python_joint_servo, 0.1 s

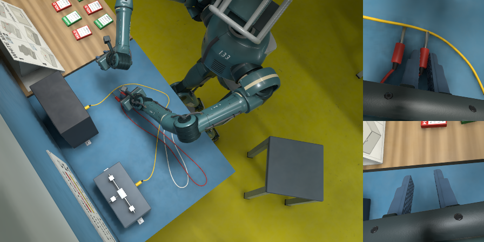R joints 99 28 -112 95 -114 104 137, 520 -245 960, 24 -66 -71, -94 -34 -1, 32. L joints 92 8 -132 86 50 -6 -130, 485 -96 816, 24 -66 -71, -94 -35 0, 13. Torso joints 387. Base. Camera 613 500 2227, -22 -25 -94, -90 41 10
right.servo_j([1.731, 0.483, -1.958, 1.664, -1.997, 1.824, 2.383])
right.gripper.move(0.032)
left.servo_j([1.610, 0.133, -2.306, 1.508, 0.876, -0.099, -2.270])
left.gripper.move(0.013)
torso.move(0.387)
base.move(0.000, 0.000, 0.000)

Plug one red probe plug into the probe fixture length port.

left.servo_j([1.629, 0.132, -2.316, 1.519, 0.886, -0.092, -2.263])
left.gripper.move(0.000)
